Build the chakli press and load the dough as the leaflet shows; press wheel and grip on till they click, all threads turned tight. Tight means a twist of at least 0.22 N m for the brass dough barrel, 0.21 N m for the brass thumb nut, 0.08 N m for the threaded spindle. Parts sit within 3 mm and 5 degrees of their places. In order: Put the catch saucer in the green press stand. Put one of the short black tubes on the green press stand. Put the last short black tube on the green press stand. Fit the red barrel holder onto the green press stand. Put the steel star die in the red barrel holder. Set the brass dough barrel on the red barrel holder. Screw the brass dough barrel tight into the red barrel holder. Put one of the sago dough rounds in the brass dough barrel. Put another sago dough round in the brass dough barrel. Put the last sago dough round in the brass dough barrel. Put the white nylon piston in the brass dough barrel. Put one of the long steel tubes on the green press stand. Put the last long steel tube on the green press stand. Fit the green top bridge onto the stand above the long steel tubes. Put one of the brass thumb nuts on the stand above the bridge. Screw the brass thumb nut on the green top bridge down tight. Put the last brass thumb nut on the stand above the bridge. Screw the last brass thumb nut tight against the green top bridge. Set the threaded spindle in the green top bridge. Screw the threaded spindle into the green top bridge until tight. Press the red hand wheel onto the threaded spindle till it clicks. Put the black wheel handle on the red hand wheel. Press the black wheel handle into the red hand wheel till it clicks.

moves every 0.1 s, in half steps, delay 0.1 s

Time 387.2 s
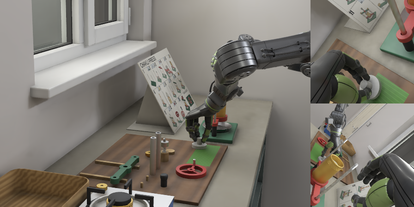C514 R569590741456581461463444426030t515525624i521569626m504569625r488570622l472572609e664581755 L541631659500600501573501431011t515467624i523442626m506441625r490460564l479461558e554548573

L502470500i499505498m500505498r500500497
L502450502l500500498
L502434500r500500497l500500498
L502412500
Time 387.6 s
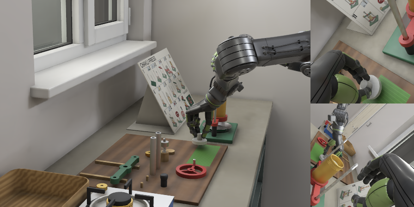C514 R568590741456581461463444426030t515525624i521569626m504569625r488570622l472572609e664581755 L541626659500600501573501431011t515468624i523442625m507442625r491460561l479460555e554545571

L504398499r499500497l500499498
L504384499e512456479
L502378502r500499498l500499498
L506374511
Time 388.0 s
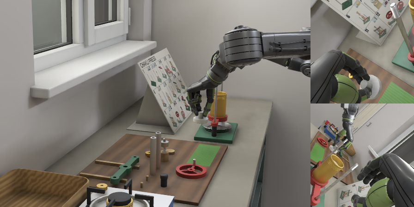C514 R569590741456581461463444426030t515525624i521569626m504569625r488570622l472572609e664581755 L541601658499600501573501431011t515468624i523442625m507442625r490460558l478459553e557535565

L513380524
L527398554498496500500i500504499r499499499l500499499e479444555
L539420582498492498500
L547446601500488498500
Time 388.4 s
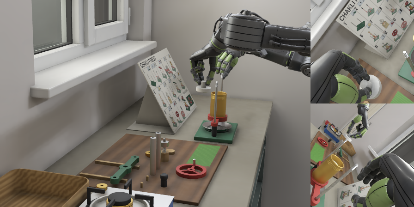C514 R568590741456581461463444426030t515525624i521569626m504569625r488570622l472572609e663581755 L545578667499600500574501432011t515468624i524442625m507442625r490459556l478458551e554524576

L551466610500488500500r500498499
L554480614500490500500e488460641
L553492610500490500500e499468639
L546520597500490502500e505492626
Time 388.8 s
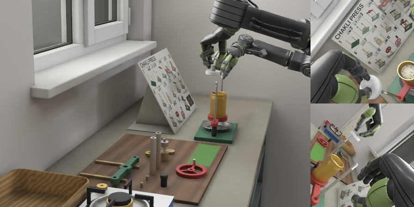C514 R568590741456581461463444426030t515525624i521569626m504569625r488570622l472572609e663581755 L554572687500600499579499438011t516468624i524442625m507442625r490457556l478458551e551517598

L536552578502492500500e504518601
L522570547502496500500e501532567
L510570518e497536537
L502558502e495532515
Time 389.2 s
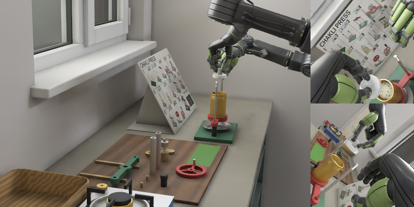C514 R569590741456581461463444426030t515525624i521569626m504569625r488570622l472572609e664581755 L562581705500600499582499443011t516468624i524442625m507442625r490457555l478458551e552518620

L501542496
L501522496
hold
hold
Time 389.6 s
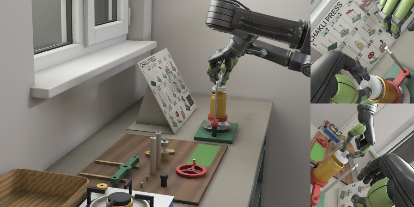C514 R569590741456581461463444426030t515525624i521569626m504569625r488570622l472572609e664581755 L562591705500600500582500443011t516468624i524442625m507442625r490457555l478458551e551524623

L502496498500498500500
hold
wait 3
L500498498
hold
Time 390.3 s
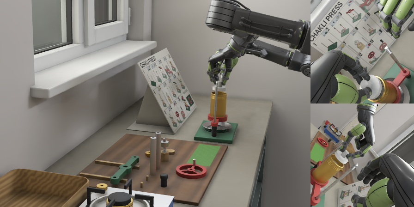C514 R569590741456581461463444426030t515525624i521569626m504569625r488570622l472572609e664581755 L562591705500600500582500443011t516468624i524442625m507442625r490457555l478458551e551524623

hold
L502500498
hold
L502498498
L502498498
L502502498
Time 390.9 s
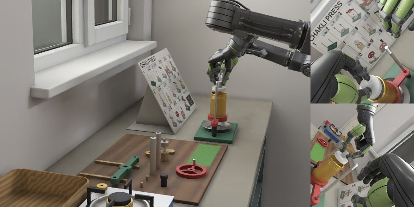C514 R569590741456581461463444426030t515525624i521569626m504569625r488570622l472572609e664581755 L562591705500600500583500443011t516468624i524442625m507442625r490457555l478458551e551524623

L500504498502500498500
L500506498
L499506496
L501508496t501491497m499503499
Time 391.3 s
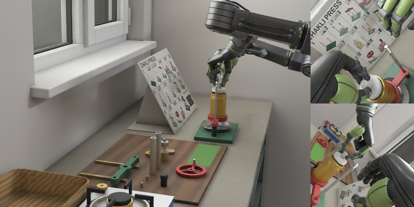C514 R569590741456581461463444426030t515525624i521569626m504569625r488570622l472572609e664581755 L562593705501600500582499443011t516468624i524442625m507442625r490457555l478458551e550525622

L502508498
L502508500
L502508500
L502508498
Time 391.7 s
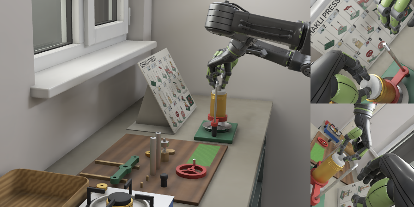C514 R569590741456581461463444426030t515525624i521569626m504569625r488570622l472572609e664581755 L562595705501600500582499443011t516467624i524442625m506441625r490457555l478458551e550526622

L502508498
L502508498
L500508498
L500508498
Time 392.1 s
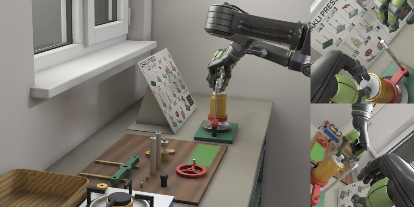C514 R569590741456581461463444426030t515525624i521569626m504569625r488570622l472572609e664581755 L562597705501600500582499443011t516467624i524442625m506441625r490457555l478458551e550528623

L502506498
hold
hold
hold
L500498498500502498500t500496499i499502499m500502499
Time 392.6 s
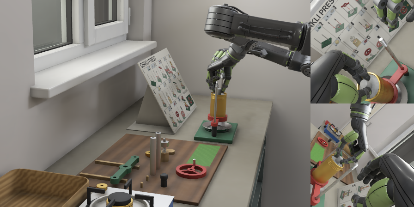C514 R569590741456581461463444426030t515525624i521569626m504569625r488570622l472572609e664581755 L562598705501600500582499443011t516467624i524442625m506441625r490457555l478458551e550528623

L500494498t501500500i500501500m500501500
L502478498t500502500i500498500m500498500
L502456498t500504500i500496500m500495500e506472499
L502428498t499510500i501487500m500487500r500501502l500501501
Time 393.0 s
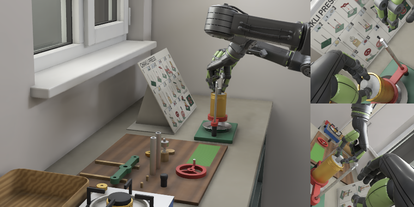C514 R569590741456581461463444426030t515525624i521569626m504569625r488570622l472572609e664581755 L562597705502600500582498443013t516469624i524441626m506441626r490457555l478458551e550528622

L501410494i500488500r500504503l501502505
L489402478t500505500m500493500r500501505l500501503
L476410454t500501500r500501504l501502505
L456456425i499500500r500500506l500501504e494488411
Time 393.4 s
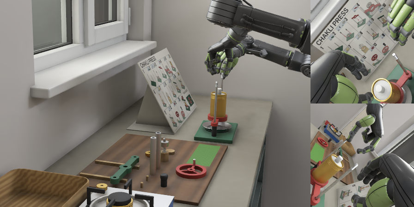C514 R569590741456581461463444426030t515525624i521569626m504569625r488570622l472572609e664581755 L561579703502600500582499443034t515478624i524429625m506429626r490460559l478459554e551518618

L441506402e492516391
L435532393r500500504l500500502e498530378
L437536392
L439534392498502502500l501500501
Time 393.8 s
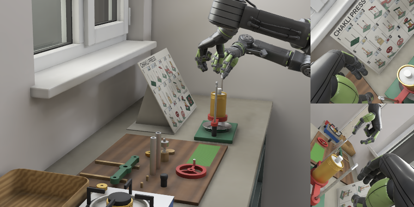C514 R569590741456581461463444426030t515525624i521569626m504569625r488570622l472572609e664581755 L547578681502600500582498443034t515478624i523429625m506429625r490460565l478461559e551522588

L440536394
L440536394
L440534396e543536401
L438534396e549530410
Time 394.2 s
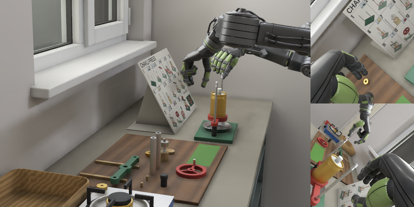C514 R569590741456581461463444426030t515525624i521569626m504569625r488570622l472572609e664581755 L535585661501600500581499442034t515478624i523429625m506429625r490460566l479461559e556530569

L438534394
L440534394500502502500
L440534396
L440534396
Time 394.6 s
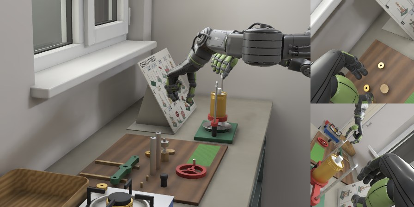C514 R569590741456581461463444426030t515525624i521569626m504569625r488570622l472572609e663581755 L520594635501600500581500441034t515478624i523429625m506429625r490460566l479461559e570539548

L441532400
L447530409
L456524423498502500500
L468518441
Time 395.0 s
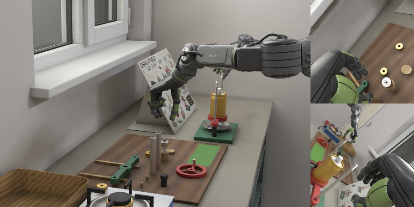C514 R568590741456581461463444426030t515525624i521569626m504569625r488570622l472572609e663581755 L507601614501600500581499441034t515478624i523429625m506429625r490460566l479461559e577542543

L478510460
L492504479
hold
hold
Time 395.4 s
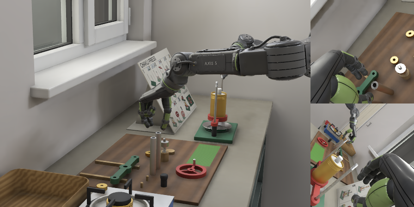C514 R568590741456581461463444426030t515525624i521569626m504569625r488570622l472572609e663581755 L503604607501600500580499440034t515478624i523429625m506429625r490460566l479461559e577542542

L502496502
L502498502
L507506507500500502500
L512516510
L512526510
